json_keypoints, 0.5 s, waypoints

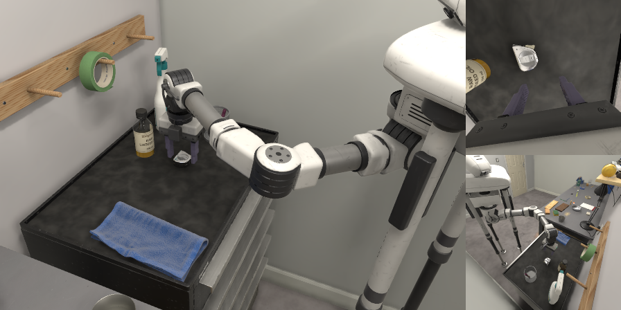R 671 361 69, 0 -1 -100, -84 -55 1, 63. Camera -157 828 754, 64 -50 -58, -59 -81 5
{"arm": {"points": [671.4, 362.4, 189.0, 705.6, 383.8, 68.7, 636.6, 338.6, 69.3]}}

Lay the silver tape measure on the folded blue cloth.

{"arm": {"points": [714.0, 336.8, 189.0, 748.4, 359.2, 68.9, 680.5, 312.2, 69.0]}}
